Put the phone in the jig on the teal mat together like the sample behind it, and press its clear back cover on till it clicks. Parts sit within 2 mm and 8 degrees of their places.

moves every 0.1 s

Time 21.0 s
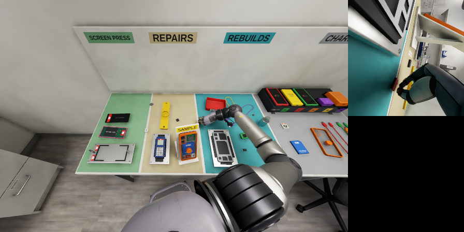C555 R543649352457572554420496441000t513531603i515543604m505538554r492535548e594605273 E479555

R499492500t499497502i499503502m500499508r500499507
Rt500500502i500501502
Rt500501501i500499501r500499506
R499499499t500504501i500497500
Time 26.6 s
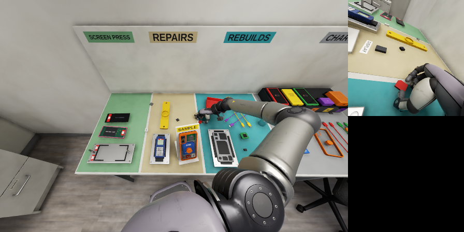C555 R544654353482594471416500555014t514521590i514558591m505537563r492534556e591570298 E479555

hold
Rt501504500i501496500
Ri500496500
Rt500502500i500496500
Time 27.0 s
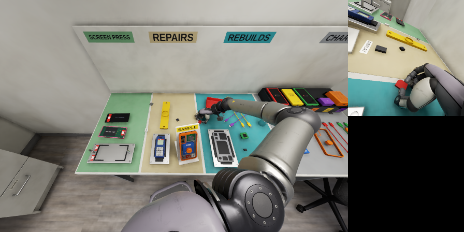C555 R544654353482594471416500555007t515525590i515553591m505537563r492534556e591570298 E479555

Rt500498500i499500500
Rt499500499i500498499m500500499r500500499
Rt500502498i501497498m500500497r500500497
Rt500504499i501496499
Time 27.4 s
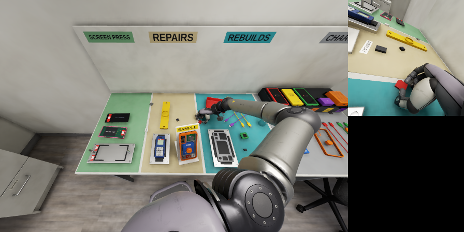C555 R544654353482594471416500555008t514524590i515552591m505537561r492534555e591570298 E479555

Rm500500497
Rm500500497r500500498
Ri500496499r500500498
Rm500500497r500500498
hold
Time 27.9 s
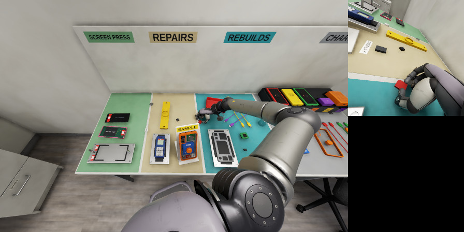C555 R544654353482594471416500555007t514525590i515552592m505537556r492534551e592570298 E479555

Ri501496498m500500498r500500498
R499498499
R499496499
R499493499m500501499r500501499
R499491499t500502499i500498499m500501500
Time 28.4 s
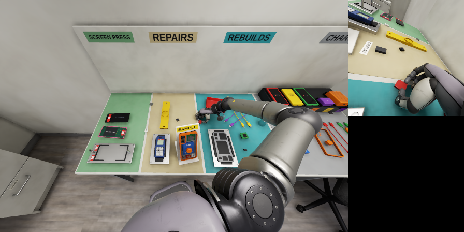C555 R544654353481594471416500555007t514525591i515552592m505537555r492534550e592570297 E479555

R499490499m500500501r500501500
R500489500m500499502r500500501
R500492500
hold
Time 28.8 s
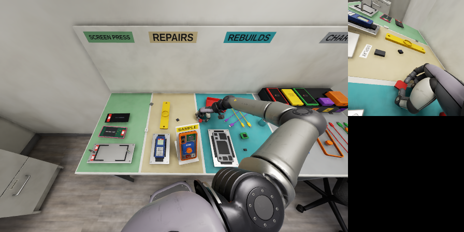C555 R544650353481594471416500555007t514525591i515552592m505537556r492535550e593569296 E479555

R499498499
hold
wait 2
Re503504496
hold
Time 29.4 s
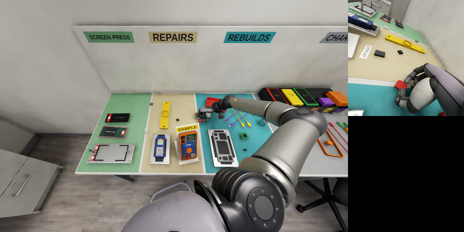C555 R544650353482594471416500555007t514525591i515552592m505537557r492535550e593569296 E479555

hold
hold
hold
hold
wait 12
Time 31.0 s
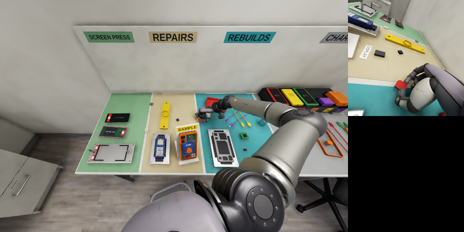C555 R544650353481594471416500555007t514525591i515552592m505537557r492535550e593570296 E479555

R507494499503502497500
R515490499506504495500
R525487498509505492500e520508468
R531487497511506490500e521512462
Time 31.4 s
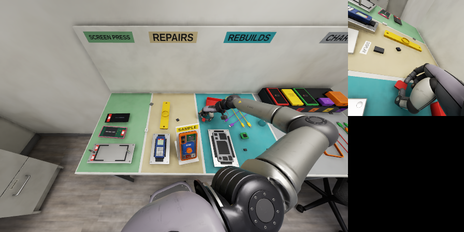C555 R549648353485596477418501558007t514525591i515552592m505537557r492535550e597571290 E479555

R537487496513506488500
R542488494514506486500
R547489491516506485500e517507453
R551490488517506483500e508447473
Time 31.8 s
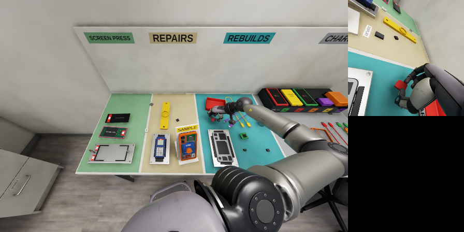C555 R564645351500600495424503564007t514525591i515552592m505537557r492535550e603578275 E479555

R555491484519505481500e491393498
R560492481522504478500t501503499i500497499
R569493476526503472500
R576486472531502465500
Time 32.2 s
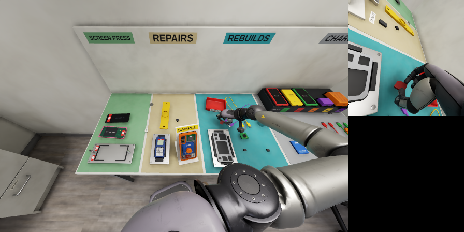C555 R575645346505600504428500569007t515525591i515552592m505537557r492535550e605566266 E479555

R579485467533500460500
R576486462533499458500
R563490460529499465500
R545498461524499475500r500500501
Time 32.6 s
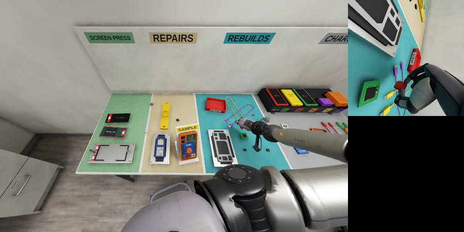C555 R602641335545580539430505571007t515525591i515552592m505537557r492535550e602545258 E479555

R536502460522498479500
R529504459521497481500
R522505458521497482500t500504498r500500499
R517506458521497483500t500505498i501496498m500501499e504513492
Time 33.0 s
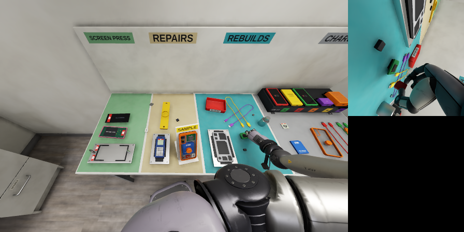C555 R611641323558559556429504570007t515525591i515552592m505537557r492535551e602547249 E479555

R513507459520497484500r500501498
R509508460519497485500m500501498
R505509462518497487500
R501509463517497488500r500500499
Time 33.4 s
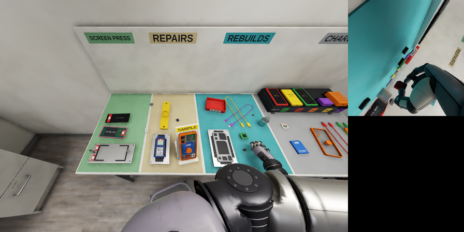C555 R616644308564531570426501568008t515525591i515552592m505538555r492536549e604554248 E479555

R499510466515497490500
R497510469514498491500e505531508
R497511474512498492500e504531508
R496511478510499494500t500504498e503529507
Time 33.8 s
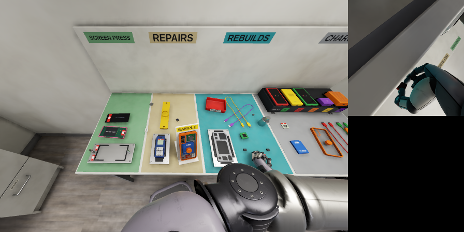C555 R615647298565512575424498565008t515525591i515552592m505538554r492535548e606564250 E479555

R497508486506499496500t500503499i500497499m500499501r500500501
Rr500500502
Rm500499502
hold
hold
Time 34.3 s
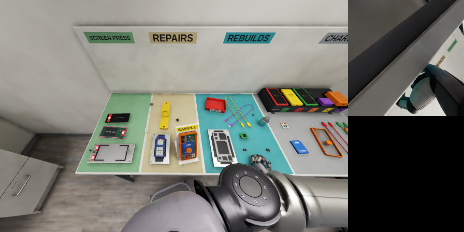C555 R615648295564508576424497565007t515525591i515552592m505537556r492535550e607569251 E479555

hold
hold
hold
R499499501
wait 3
R499503501
R498507502
R498508502
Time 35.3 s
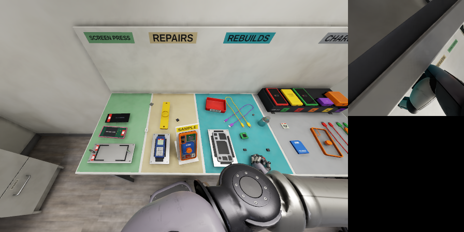C555 R615649296564508576424497565007t515525591i515552592m505537556r492536550e607570251 E479555

R498506501
hold
R498501499t500502499i500498499r500499501
R498500498t500501500i500499500r500499500
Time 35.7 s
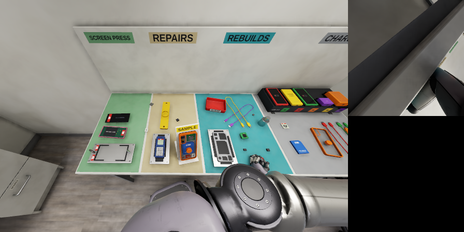C555 R614651296564508576424497565007t515525591i515552592m505537556r492535550e607571251 E479555

R497500498t500499500i500501500r500501500
R497500497t500497500i500502500r500501499
R496499497t500496500i500504500
R496499497t499493501i499509500m500500502r500499502
